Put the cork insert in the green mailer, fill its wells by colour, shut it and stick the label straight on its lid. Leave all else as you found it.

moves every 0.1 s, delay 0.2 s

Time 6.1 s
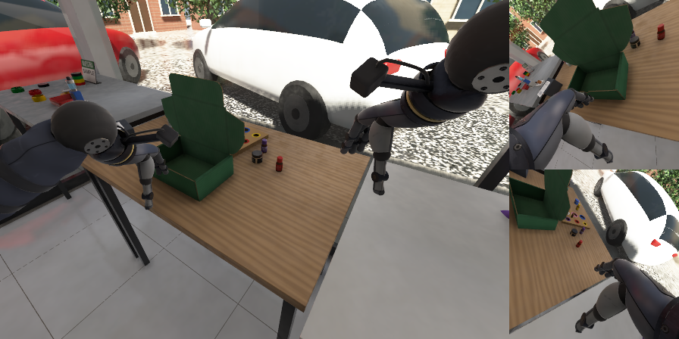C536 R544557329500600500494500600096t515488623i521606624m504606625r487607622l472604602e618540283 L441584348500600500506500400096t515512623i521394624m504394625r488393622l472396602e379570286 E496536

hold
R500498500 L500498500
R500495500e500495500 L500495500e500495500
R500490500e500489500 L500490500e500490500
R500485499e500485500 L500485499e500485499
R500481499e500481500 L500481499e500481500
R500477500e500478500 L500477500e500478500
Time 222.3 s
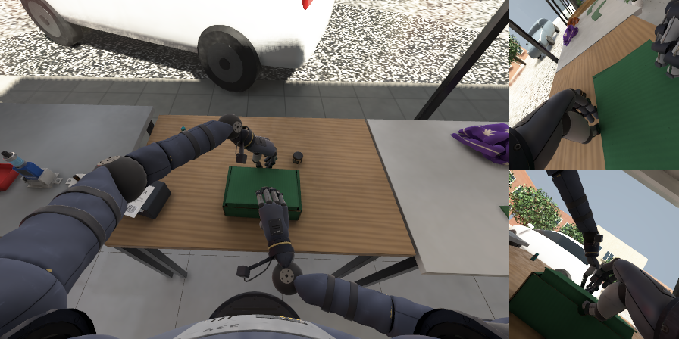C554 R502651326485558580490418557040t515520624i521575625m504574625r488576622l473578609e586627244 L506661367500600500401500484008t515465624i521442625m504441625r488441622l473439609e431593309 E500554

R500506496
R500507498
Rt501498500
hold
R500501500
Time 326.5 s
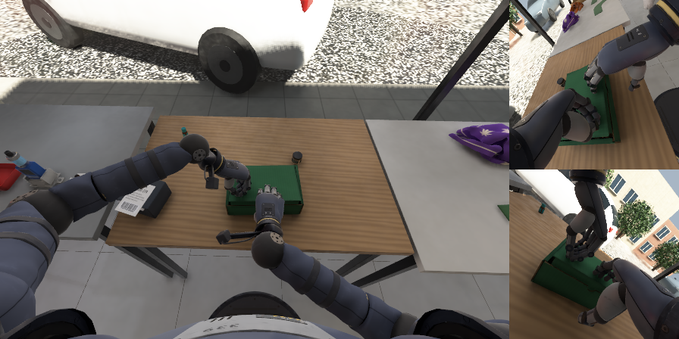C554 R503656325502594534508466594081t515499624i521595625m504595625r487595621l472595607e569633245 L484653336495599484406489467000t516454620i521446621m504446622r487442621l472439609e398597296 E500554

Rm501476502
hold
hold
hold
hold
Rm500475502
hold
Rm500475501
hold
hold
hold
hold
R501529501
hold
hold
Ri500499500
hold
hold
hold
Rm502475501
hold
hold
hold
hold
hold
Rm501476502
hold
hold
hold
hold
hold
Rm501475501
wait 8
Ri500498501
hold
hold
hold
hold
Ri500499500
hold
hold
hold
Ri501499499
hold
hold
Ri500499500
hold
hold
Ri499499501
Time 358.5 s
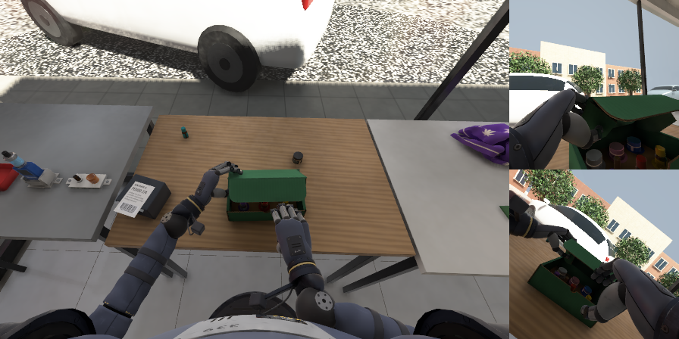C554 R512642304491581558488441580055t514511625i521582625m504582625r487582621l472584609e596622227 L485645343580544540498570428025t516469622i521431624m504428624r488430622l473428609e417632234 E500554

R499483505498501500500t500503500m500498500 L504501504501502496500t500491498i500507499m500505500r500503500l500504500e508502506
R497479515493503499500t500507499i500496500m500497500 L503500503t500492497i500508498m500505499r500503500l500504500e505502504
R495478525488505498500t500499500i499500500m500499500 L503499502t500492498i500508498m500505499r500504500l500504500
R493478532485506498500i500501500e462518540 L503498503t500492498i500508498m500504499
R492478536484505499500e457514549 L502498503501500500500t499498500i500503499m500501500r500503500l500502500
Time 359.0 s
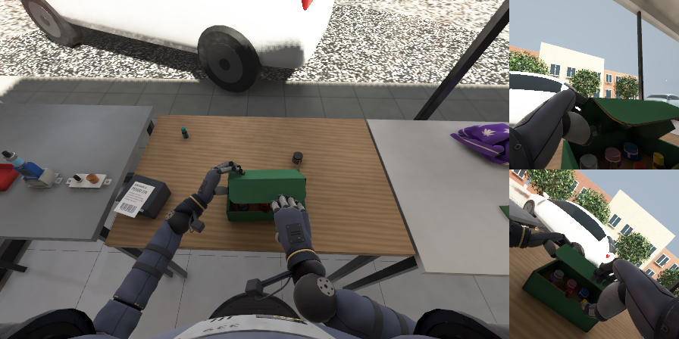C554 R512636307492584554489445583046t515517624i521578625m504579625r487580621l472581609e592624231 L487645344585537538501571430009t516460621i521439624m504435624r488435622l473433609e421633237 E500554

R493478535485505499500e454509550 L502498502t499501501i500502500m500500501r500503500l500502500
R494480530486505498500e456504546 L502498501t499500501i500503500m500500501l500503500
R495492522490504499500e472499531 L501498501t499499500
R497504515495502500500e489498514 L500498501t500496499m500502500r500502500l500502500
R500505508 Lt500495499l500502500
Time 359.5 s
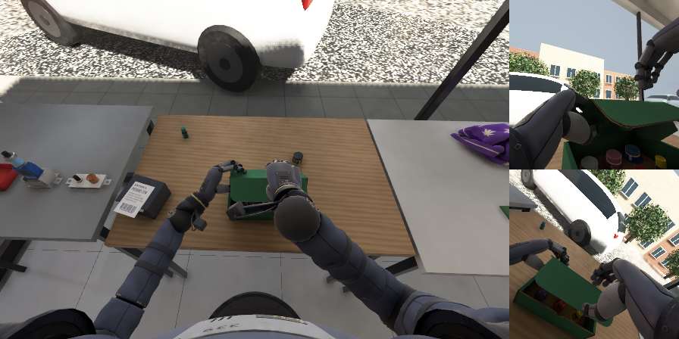C554 R508624325499596527498473596048t515516625i521579625m504578625r487580621l472581609e570631255 L488644345585536538501572430007t515462622i521441624m504438624r488440622l473438609e422633238 E500554

R501501502500500500500 Li500503499m500502500r500502500
Lt500494499i500504499
Lt501491497i500506498m500502499r500503499
Lt501489496i500507498m500502499r500504499
L501500500
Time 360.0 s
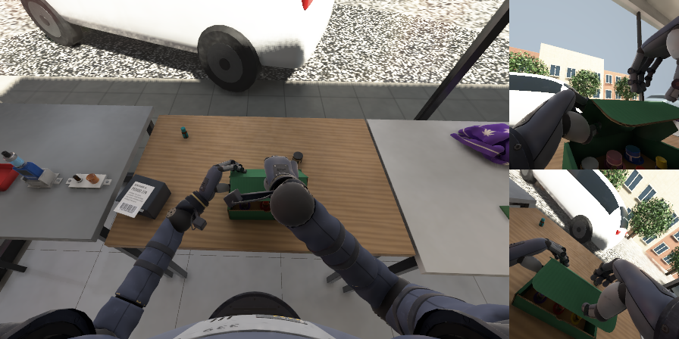C554 R508626328500597524499476597048t515516625i521579625m504578625r487580621l472581609e567630259 L488643346585536538500572430005t515461623i521441624m504440624r488441622l473440609e422633238 E500554

Lt501488495i499509497m500503499l500502500
Lr500504498
R500503501501501500500
R498508502 Lt502485494i500509497m500503499r501504498
R498511503502501500500 Lt502482493i500511496m500504499
R498510503504502500500 Lt503480492i500512496r501504498
R498509502506502500500 Lm500505498
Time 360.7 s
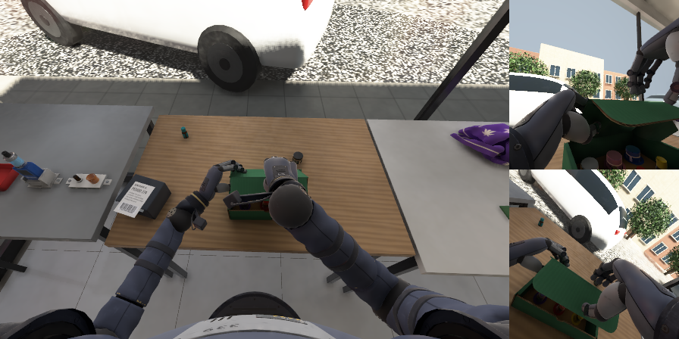C554 R508627329500597525500475597048t515516625i521579625m504578625r487580621l472581609e567630258 L488643346585536538500572430004t515461622i521442624m504441624r487443622l472442609e422633238 E500554

R499507501510501500500 Lt503479491i499513495m500506498
R501507502512500500500
R501510504512500500500
R500512507509500500500
R500512510505500500500
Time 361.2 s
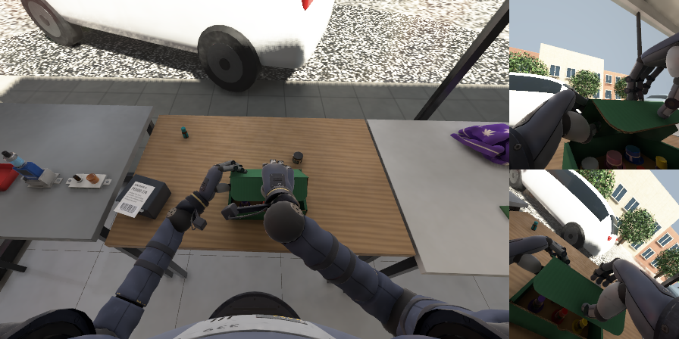C554 R507632331501592539502461592049t515515625i521579625m504578625r487580621l472581609e571631253 L488643346585536538500572430003t515460623i521442625m504442624r488442621l473442609e422633238 E500554

R500512512501500500500
R501511512497500500500
R501509511493500500500
R500507511490500500500
R500505510489500501500e494497517
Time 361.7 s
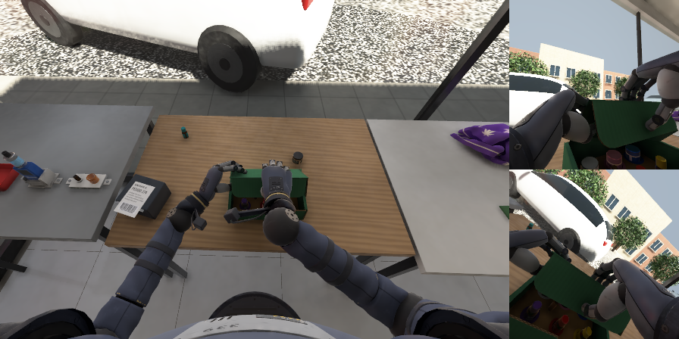C554 R507638336501590545502455590049t515515625i521579625m504578625r487580621l472581609e572631252 L488644346585536538500572430003t515460623i521443625m504442624r488442621l473442609e422633238 E500554

R500503507491500501500
R500503504493500500500 L499500499500502500500t501489496i499506498m501503499r500502499
R500504503492500500500t502503499 L498501497500505501500t500499500i500500501m500500501r500500501
R499504501494500500500 L496502497500504502500t500501500i500498500m500498500r500498500l500498500
R499503499499500500500 L496503497500501502500t500502500i501497500m499497500r500497500l500497500
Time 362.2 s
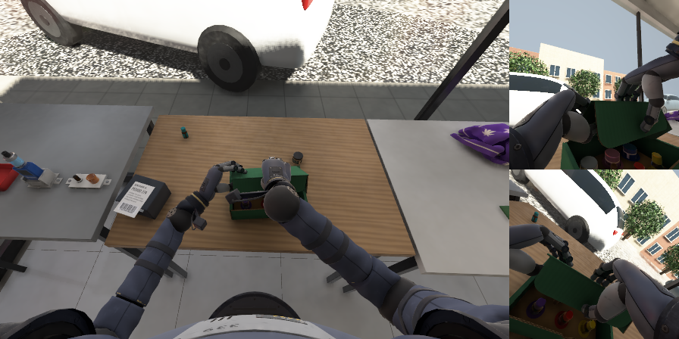C554 R507641339500596528502472596050t514513625i521579625m504579625r487580621l472581609e569630259 L488644346585537537500572430003t515461623i521443625m504443624r488443621l473442609e422633239 E500554

R500503497503500500500t501505500i500498500m500499500r500494500l500494500 L496505496500499502500t500500499i500500499m500500499r500500499l500499500
R501504496505500500500t501509500i500496500m500497500 L495506496500499502500t500500499i500500499m500500499r500500499l500499500
R500504497505500500500 L493506497500498502500t501508500i500493500m500493500r500492500l500491500
R500504497506500500500t500510500r500499500 L490506498500497503500t501513501i500487500m500490500r501491499l499491501
R500505496506500500500 L488506498500496503500t501514501i499487500m501488500r501492499l500490500
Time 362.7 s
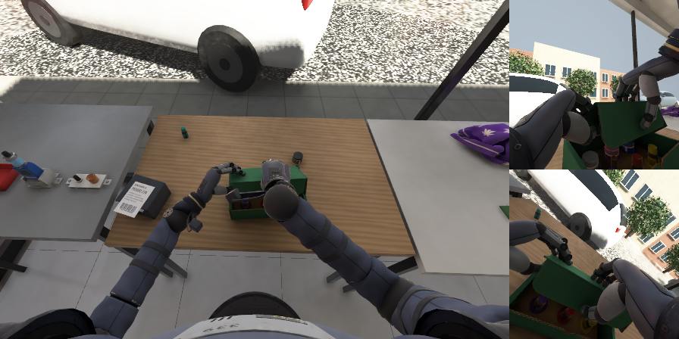C554 R507643339500596527502473596052t515512624i521578626m504579625r487577622l472577609e569630258 L486646344585539535495572431011t514465623i521439625m503439625r487439622l473440609e419632238 E500554

R500505495506500500500t500507499 L488504499500496503500t500511500i499495500m501495500r500494500l500493500
R500505495506500500500t500504500m500499500 L489504499500497504500t500504500i500501500m500499500r499497501
R500506495507500500500t500502500i500499500 L489505499500496505500t500499500m500502500
R500506495507501500500t500502500 L489505499500495504500t500497500
R500507495506501500500t500502500r500499500 L490504499500495504500t500497500r500501500
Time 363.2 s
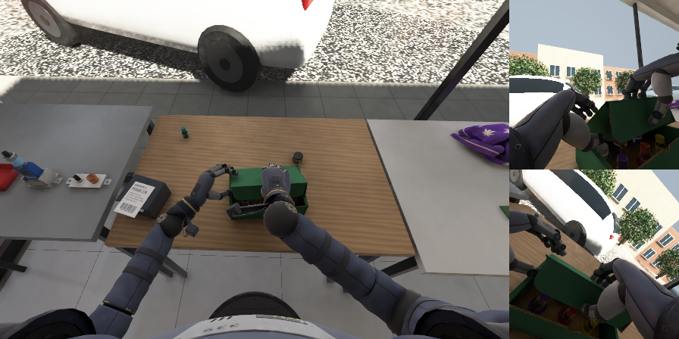C554 R507645337501593538501462593049t515514624i521578626m504579626r487577622l472575609e572631252 L480649343580544540495572431039t515481624i521427625m504427625r488428621l473427609e417632234 E500554

R500508495506500500500 L488503500500497505500
R500510494506500500500i500499500 L483499501499502506500
R500510493505500500500t500502500m500499500r500499500 L483496500498506508500t500493500i500507500m500508500r500508500l500508500e456484513
R499509493t500501500i500499500m500499500r500499500 L487494498496509511500t500489500i500511500m500511500r500512500l500512500e446476520
R499506495497500500500t500499500i500501500m500502500r500502500l500502500 L492494496495511513500t500489500i500511500m500511500r500511500l500511500e445470526
